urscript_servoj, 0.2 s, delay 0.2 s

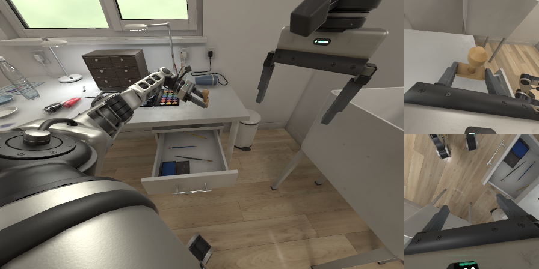R joints 122 0 -92 73 -59 97 -106, 398 66 473, 0 0 -100, 0 100 0, 110. L joints 56 57 -40 48 122 -80 98, 563 412 296, 43 -75 -50, -87 -50 0, 61. Torso joints 234. Camera 105 53 608, 58 47 -67, 63 -78 0
servoj([2.1223, 0.0035, -1.6109, 1.2757, -1.0300, 1.6920, -1.8467]) # right
rq_move(0) # right
servoj([0.9805, 0.9902, -0.7000, 0.8334, 2.1336, -1.4036, 1.7164]) # left
rq_move(114) # left
set_torso([0.234])

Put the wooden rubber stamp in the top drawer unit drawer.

servoj([0.9768, 1.0150, -0.7158, 0.8988, 2.1105, -1.4159, 1.7382]) # left
rq_move(137) # left
